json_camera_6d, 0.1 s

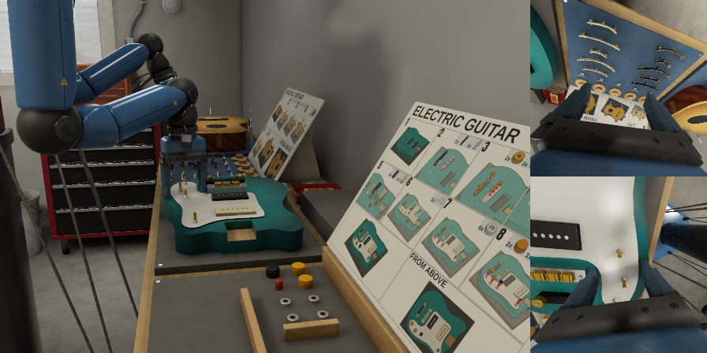R -192 28 1040, -1 96 28, -90 11 -43, 76. L -251 -178 1318, 34 86 38, -33 -27 91, 94. Base. Camera 1260, 1 -96 -28
{"right": {"position": [-0.192, 0.028, 1.040], "rotation": [0.444, 0.257, -0.858, -0.896, 0.115, -0.429], "gripper": 0.076}, "left": {"position": [-0.251, -0.178, 1.318], "rotation": [-0.881, 0.433, -0.191, -0.328, -0.268, 0.906], "gripper": 0.094}, "base": [0.000, 0.000, 0.000]}

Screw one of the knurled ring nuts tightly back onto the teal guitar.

{"right": {"position": [-0.191, 0.010, 1.034], "rotation": [0.444, 0.257, -0.858, -0.896, 0.115, -0.429], "gripper": 0.076}, "left": {"position": [-0.251, -0.178, 1.318], "rotation": [-0.881, 0.433, -0.191, -0.328, -0.268, 0.906], "gripper": 0.094}, "base": [0.000, 0.000, 0.000]}
